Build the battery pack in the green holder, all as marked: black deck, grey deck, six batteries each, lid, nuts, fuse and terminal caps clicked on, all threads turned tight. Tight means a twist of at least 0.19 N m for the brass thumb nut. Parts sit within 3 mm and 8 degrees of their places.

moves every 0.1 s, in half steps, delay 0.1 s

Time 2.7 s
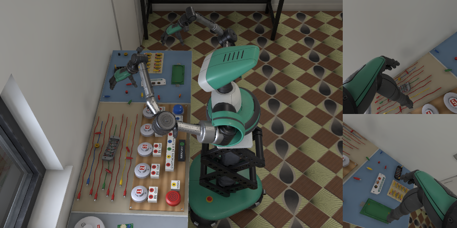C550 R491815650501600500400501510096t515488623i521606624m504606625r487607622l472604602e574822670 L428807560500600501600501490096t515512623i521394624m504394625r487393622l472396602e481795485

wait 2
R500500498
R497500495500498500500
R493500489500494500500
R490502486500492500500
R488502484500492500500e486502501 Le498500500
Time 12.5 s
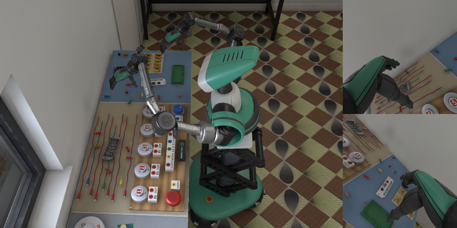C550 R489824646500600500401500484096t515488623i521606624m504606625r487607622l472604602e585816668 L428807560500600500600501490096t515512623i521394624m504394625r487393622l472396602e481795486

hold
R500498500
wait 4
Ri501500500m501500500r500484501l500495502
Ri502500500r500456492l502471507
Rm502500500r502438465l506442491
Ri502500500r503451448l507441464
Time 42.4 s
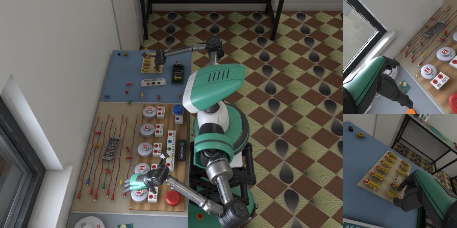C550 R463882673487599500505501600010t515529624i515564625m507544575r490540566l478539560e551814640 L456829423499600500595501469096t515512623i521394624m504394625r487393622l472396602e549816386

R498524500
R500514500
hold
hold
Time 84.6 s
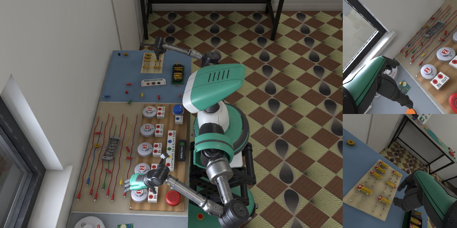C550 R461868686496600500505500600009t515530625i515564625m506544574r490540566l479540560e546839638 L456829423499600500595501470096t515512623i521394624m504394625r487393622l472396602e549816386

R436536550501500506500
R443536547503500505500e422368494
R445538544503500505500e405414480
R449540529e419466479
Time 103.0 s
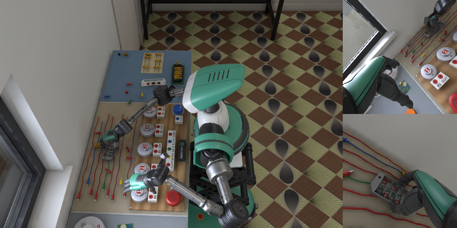C550 R403885516499600500402499520054t515512625i524581625m507581625r490540563l479539557e475851581 L456829423499600500595501469096t515512623i521394624m504394625r487393622l472396602e549816386

R500478500r500500497
R506462507t501523497i499489499r500501497l500500498
R512446518e495478520
R523432538m500489498r500501497l500500498
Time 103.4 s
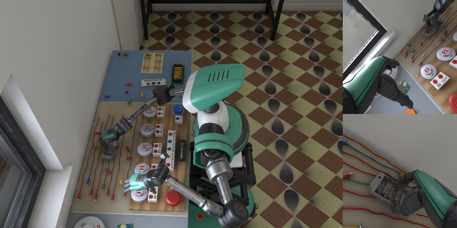C550 R403881516499600500402499520054t515511624i523580625m506580625r490540560l479539554e474849581 L456829423499600500595501469096t515512623i521394624m504394625r487393622l472396602e549816386

R537422561500498498500
R551428582
R560448595500498498500r500501499l500501499
R566470601500496498500
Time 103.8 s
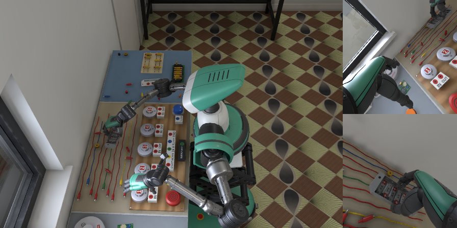C550 R410866527499600500402499519054t515511624i523580625m506580625r490541557l479539552e476846593 L456829423499600500595501469096t515512623i521394624m504394625r487393622l472396602e549816386

R567486605e564500602
R569496607502496500500m500488497r499501499l500501499e576494603
R569500607e590488602
R570500609500496498500
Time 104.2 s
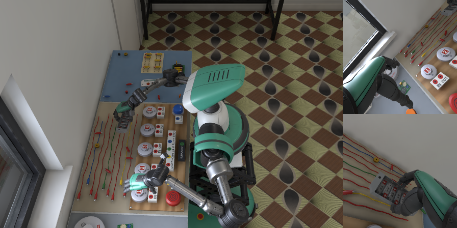C550 R424862549499600500401499517054t515511624i523580625m506580625r490542557l478541551e489846614 L456829423499600500595501469096t515512623i521394624m504394625r487393622l472396602e549816386

R570500609
R570500609500498498500
R567500607501498498500
R564498604502496500500
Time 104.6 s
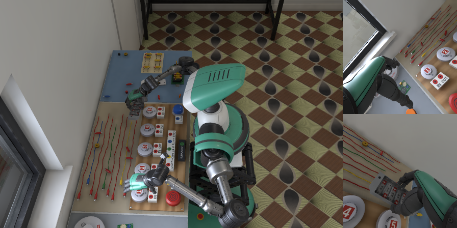C550 R438862571499600499401500515054t515511625i523580625m506580625r490542556l478541551e513839633 L456829423499600500595501469096t515512623i521394624m504394625r487393622l472396602e549816386

R562498596
R562496594500496500500e650344499
R563496600e643368470
R565496608500498500500e636396451
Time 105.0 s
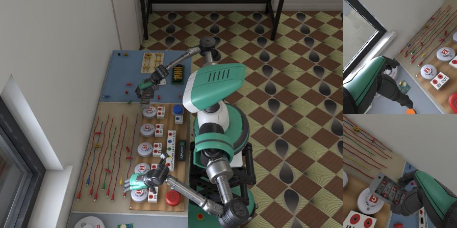C550 R452863592500600500401500512054t515511625i523580625m506580625r490542556l478541551e544810641 L456829423499600500595501469096t515512623i521394624m504394625r487393622l472396602e549816386

R568498609e619418440
R568498611502498500500e600444439
R568498609502498500500e585470444
R568498609500496500500e573494454
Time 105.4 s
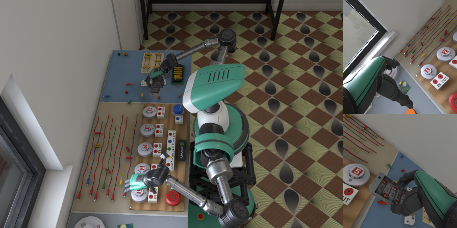C550 R465863614500600500401500511054t515511625i523580625m506580625r490542556l478541551e570792629 L456829423499600500595501469096t515512623i521394624m504394625r487393622l472396602e549816386

R569498607e563514462
R569498607501496498500t500523496r500501500l500501500
R569500607
R569500607501496498500
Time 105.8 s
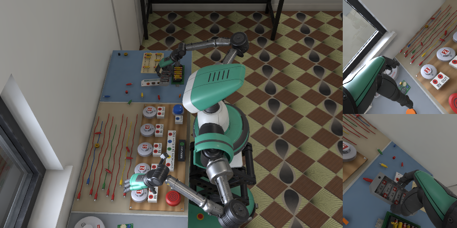C550 R479862636500600499400500509054t515511624i523580625m506580625r490542556l478541551e584794621 L456829423499600500595501469096t515512623i521394624m504394625r487393622l472396602e549816386

R569502605
R564508596502496500500
R546524569
R526534541
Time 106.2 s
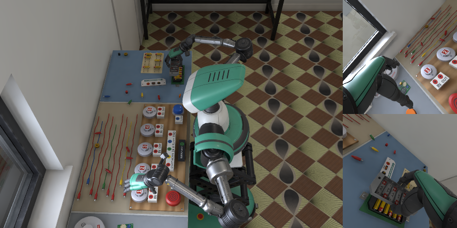C550 R493863658500600500400500506054t514511624i523580625m506580625r490543556l478542551e590802619 L456829423499600500595501469096t515512623i521394624m504394625r487393622l472396602e549816386

R511524518
hold
hold
hold
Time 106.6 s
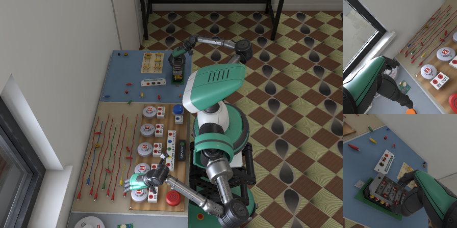C550 R497868664500600500400500505054t514511624i523580625m506580625r490543556l478542551e590805620 L456829423499600500595501469096t515512623i521394624m504394625r487393622l472396602e549816386

hold
R500500500
R500504498
R501508496498500500500
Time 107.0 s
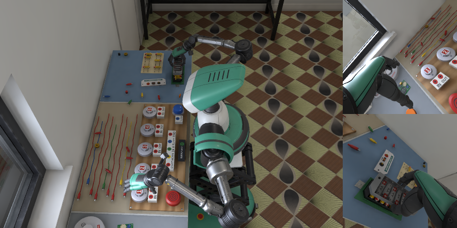C550 R497868663501600500400501506054t514511624i523580625m506580625r490543556l478542551e590805620 L456829423499600500595501469096t515512623i521394624m504394625r487393622l472396602e549816386

R501508496499500502500t502523497i500489499
R501508498
R500510498
R500510498
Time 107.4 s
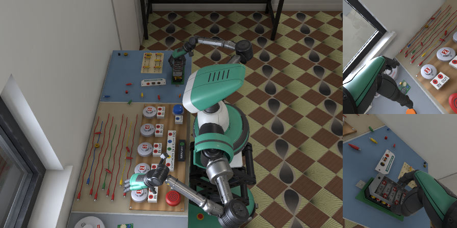C550 R497870663499600499400499506054t514511624i524580625m507580625r490543556l478542551e590806620 L456829423499600500595501469096t515512623i521394624m504394625r487393622l472396602e549816386

R500510498
R500510500
R500510500
R500510500
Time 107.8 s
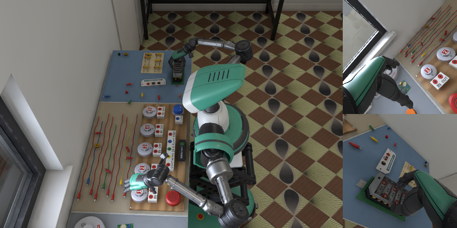C550 R497872663499600499400499506054t514511624i524580626m507580625r490543556l478542551e590806620 L456829423499600500595501469096t515512623i521394624m504394625r487393622l472396602e549816386

R500510500
R500510500
R500510500t503524496m499488497
R500510500
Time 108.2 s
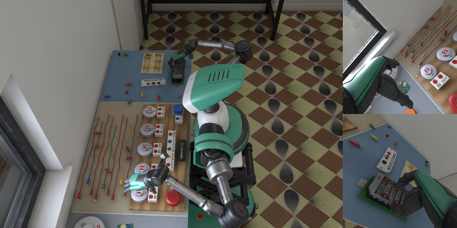C550 R497875663499600499400500506054t514511624i524580626m507580625r490543556l478542551e590807620 L456829423499600500595501469096t515512623i521394624m504394625r487393622l472396602e549816386

R500510500
R500510500
R500510500
R500510500
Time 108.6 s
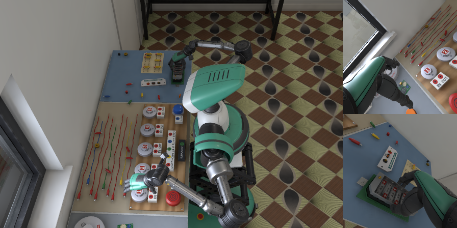C550 R497877663499600499400500506054t515511624i524580626m506580625r490543556l478542551e589807621 L456829423499600500595501469096t515512623i521394624m504394625r487393622l472396602e549816386

R500510500
R500510500
R500508500
R500508500
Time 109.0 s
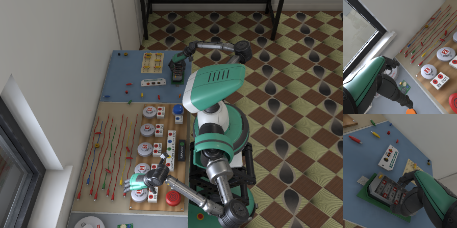C550 R497879663499600499400499506054t516511624i524580626m506580625r490543556l478542551e589808621 L456829423499600500595501469096t515512623i521394624m504394625r487393622l472396602e549816386

hold
hold
R500500500
hold
hold
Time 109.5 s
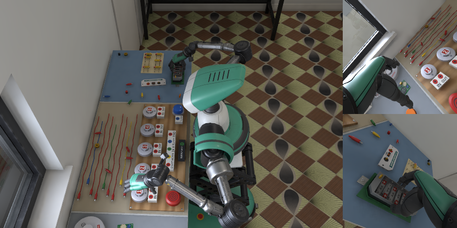C550 R497879663499600499400499506054t515511624i524580626m506580625r490543556l478542551e589808621 L456829423499600500595501469096t515512623i521394624m504394625r487393622l472396602e549816386

Rt501523497
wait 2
Rt501513499i499494499m500494499
Rt500501500i500499500m500499500
Rt500499500i500501500m500501500
Rt500499500i500502500m500502500
Rt500499500i500502500m500502500
Rt500498500i500503500m500503500
Rt500495500i500505500m500505500r500498502l500499501
Rt500497500r500497504l501498504
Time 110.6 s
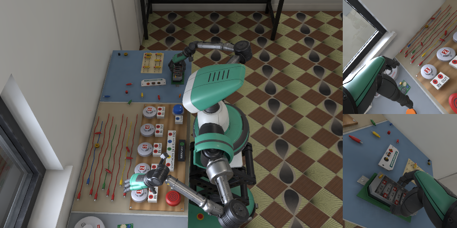C550 R497880663499600499400499506061t515508624i524583626m506583625r490543556l478542551e589808621 L456829423499600500595501469096t515512623i521394624m504394625r487393622l472396602e549816386

Rt500499500m500503500r500498506l501497505
Rl501499504
R500496500
R500488500r500500502l500500502
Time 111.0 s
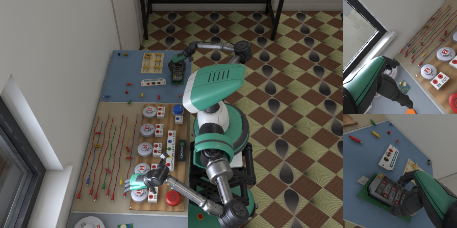C550 R497880663499600499400499506066t515506624i524587625m506587625r490540562l478540556e589808621 L456829423499600500595501469096t515512623i521394624m504394625r487393622l472396602e549816386

R502476500r500500502
R500458500r500500502l500500502
R500444500r500500502
R500440500r500500502l501500501
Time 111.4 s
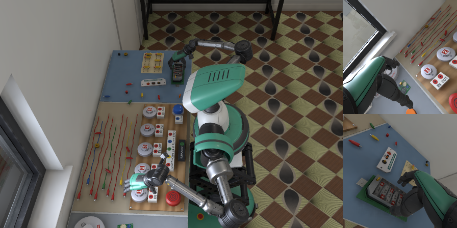C550 R497873663499600499400499506066t515506624i524587625m506587625r490540564l478540558e590807620 L456829423499600500595501469096t515512623i521394624m504394625r487393622l472396602e549816386

R500454500l501500501
R500476500
Rl500499501
R500500500
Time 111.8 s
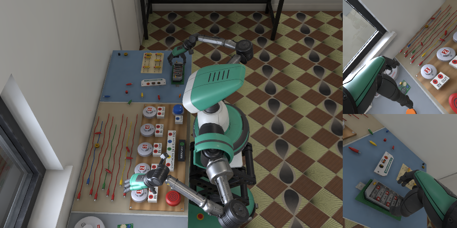C550 R497865663500600500400500506066t515506624i524587625m506587625r490540566l479540559e590805619 L456829423499600500595501469096t515512623i521394624m504394625r487393622l472396602e549816386

hold
Ri500501500
Rt500496501i498505501m499489496
Rt500490500i495512500m498470483
Rt500485499i494515499m499462465
Rt500486498i493513498m501469455
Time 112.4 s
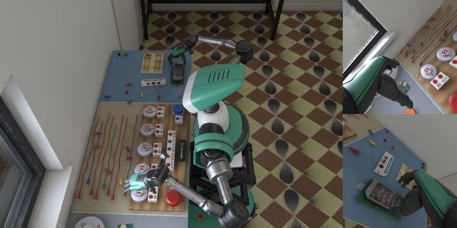C550 R497865663500600499400500506067t515502625i522593626m505574620r490540566l478539560e590805619 L456829423499600500595501469096t515512623i521394624m504394625r487393622l472396602e549816386

hold
Rm501496484
Rm500500495
Rm500500498
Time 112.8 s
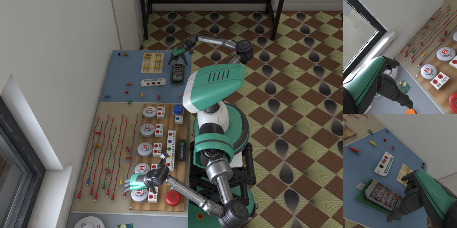C550 R497865663500600499400500506071t515488623i515604624m506543576r490540566l478539560e590805619 L456829423499600500595501469096t515512623i521394624m504394625r487393622l472396602e549816386

R495500503498508500500t500504501i500495501
R482502511498524500500t500510501i500490501
R467504518498542500500t500512501i500488500
R454506523498556499500t500513500i500492499
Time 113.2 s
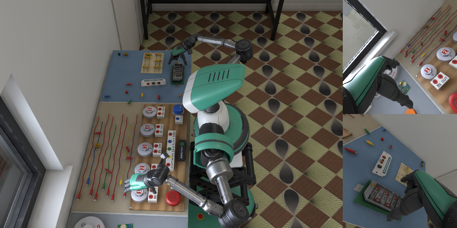C550 R495866664499600499401499513064t515492624i515598626m506543574r490540566l478539560e589803620 L456829423499600500595501469096t515512623i521394624m504394625r487393622l472396602e549816386

R449506527496566501500t500512500i500492499
R446506525497568503500t500513500i500489500
R446506525499566502500t500513500i500487500e415430516
R446510525499566502500t500512500i500487500e417460524
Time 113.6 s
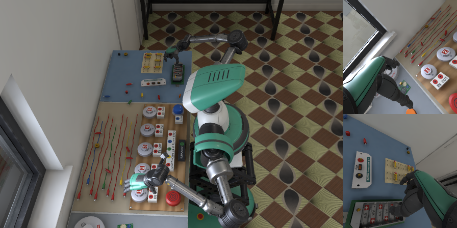C550 R486867669499600496416501555042t515508624i515585625m506543574r490540566l478539560e577788623 L456829423499600500595501469096t515512623i521394624m504394625r487393622l472396602e549816386

R447516529499568504500t500510500i500488500
R449524529499568504500t500509500i500488500
R450532531499570504500t500508500i500493500
R450540531499572504500t500508500i500495500
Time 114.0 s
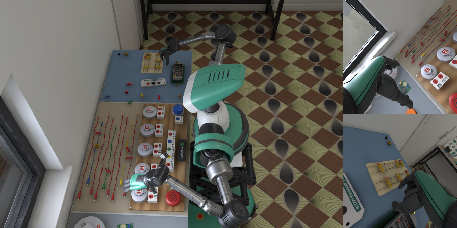C550 R475871674496600496451501587021t515521624i515570625m506543574r490540566l478539560e562785629 L456829423499600500595501469096t515512623i521394624m504394625r487393622l472396602e549816386

R451542528499568502500t500503500i500497500
R460536522500556502500t500504500
R473526517500542502500t500504499i500495499
R488514509500522502500t499500500i499500500
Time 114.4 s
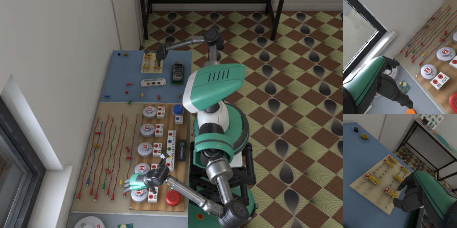C550 R464879680492600499495501600012t515527624i515565625m506543574r490540566l478539560e548799638 L456829423499600500595501469096t515512623i521394624m504394625r487393622l472396602e549816386

Rt499500500
R501498498502500500500t500499500i500501500
hold
R500500500
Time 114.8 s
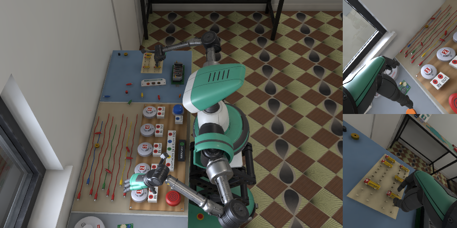C550 R463881681492600500505501600010t515529624i515564625m506543574r490540566l478539560e545804640 L456829423499600500595501469096t515512623i521394624m504394625r487393622l472396602e549816386

R500504502
R500516500
R500528500
R500530500
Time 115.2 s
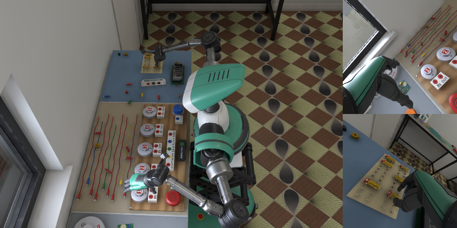C550 R463882681492600500505500600010t515529624i516564625m506543574r490540566l478539560e545804640 L456829423499600500595501469096t515512623i521394624m504394625r487393622l472396602e549816386

R500524500
R500512500
R500504500
Ri499502500
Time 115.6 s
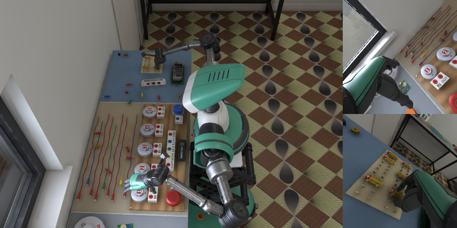C550 R463887681492600500505500600010t515529624i516564625m506543574r490540566l478539560e544807640 L456829423499600500595501469096t515512623i521394624m504394625r487393622l472396602e549816386

Rt500505499i500496499l501501499
Rt501511498i501491498m500500497r500500497l501501498
Rt501514496i502487496l501500497
R500496500m500500497r500500497l501500497
R500482500t501510497i502490497m500500497r500500497
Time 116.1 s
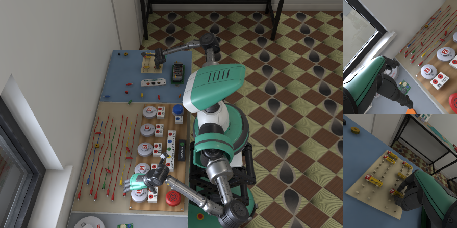C550 R463887681492600500505500600002t515534623i516559624m506543572r490540564l479539558e544807640 L456829423499600500595501469096t515512623i521394624m504394625r487393622l472396602e549816386

R503468497m500500497r500500497l501500498
R512454491498500500500m500500497l500500498
R525444477495500503500t501511497m500500497r500500497l500500498
R546436460491498506500
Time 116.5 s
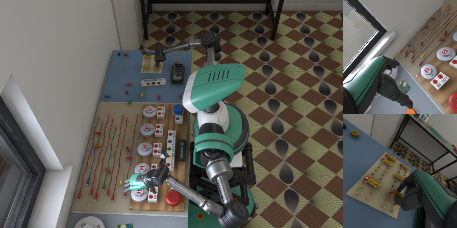C550 R464881680492600500505501600002t515535623i517559624m506544569r490540561l479539555e546803639 L456829423499600500595501469096t515512623i521394624m504394625r487393622l472396602e549816386

R566442443488498509500i501490497m500500497r500501497l500501498
R581454433486500510500
R586470430484500510500m500500497l500501498
R586488430484500510500
